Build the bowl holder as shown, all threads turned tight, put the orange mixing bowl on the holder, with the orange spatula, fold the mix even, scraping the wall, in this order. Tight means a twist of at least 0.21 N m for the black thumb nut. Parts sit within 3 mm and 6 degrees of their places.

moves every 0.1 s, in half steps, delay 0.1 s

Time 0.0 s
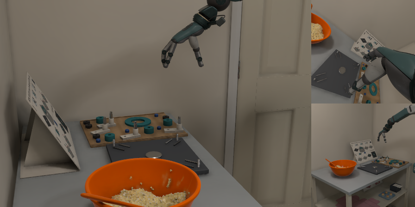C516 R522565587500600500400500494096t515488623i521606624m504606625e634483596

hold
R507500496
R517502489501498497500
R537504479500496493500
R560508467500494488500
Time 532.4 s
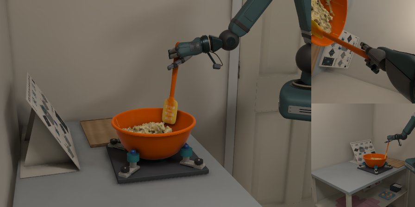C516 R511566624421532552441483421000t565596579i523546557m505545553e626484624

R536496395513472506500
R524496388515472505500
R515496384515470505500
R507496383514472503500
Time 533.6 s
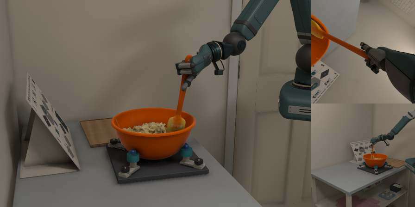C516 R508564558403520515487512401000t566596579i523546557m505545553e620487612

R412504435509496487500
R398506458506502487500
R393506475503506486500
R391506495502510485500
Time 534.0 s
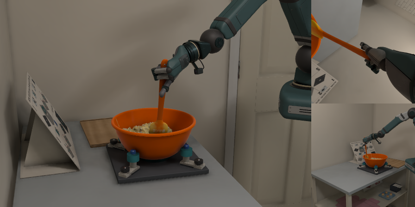C516 R488566548405527516489519402000t566595579i523546557m505545553e607493604

R393506510500512486500
R398504533499514487500
R405506552495518489500
R416504569492520491500
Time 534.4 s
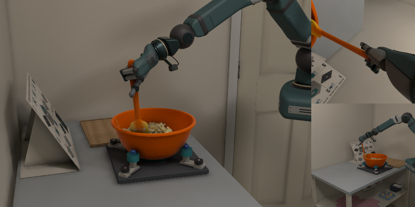C516 R464568554412539526480520404000t566596579i523546557m505545553e590506601

R426504582490522492500
R437504591490522492500
R448506598490522495500
R461504604488522496500
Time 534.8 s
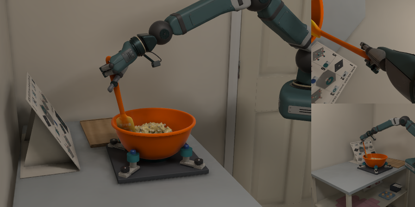C516 R452569570419546536468516407000t566596579i523546557m505545553e583511604

R476502609487522499500
R489506615488522500500
R497512613488522500500
R501502573
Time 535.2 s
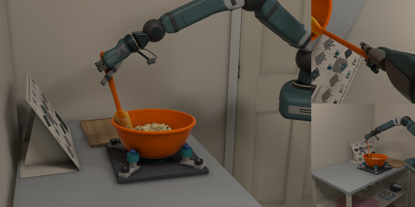C516 R449570592426551544454509412000t565596579i523546557m505545554e581511611

hold
R498500508501500502500i500501499m500501499
R497500507
Ri500502498m500503498
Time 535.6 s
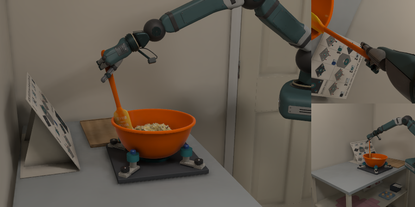C516 R449571598428553546450506414000t565597578i523546557m505545554e582510614

R501498497504498502500
R500500458507490503500
R500502417511482503500
R506502397514478503500
